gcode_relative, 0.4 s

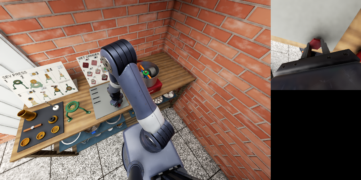R 391 161 41, 0 0 -100, 69 -73 0, 33. Base. Camera 10 132 757, 55 -18 -81, -31 -95 0

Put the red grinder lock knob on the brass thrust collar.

G91 G1 X22.7 Y-45.7 Z61.8 A0.3 B0.0 C15.8 S0.3
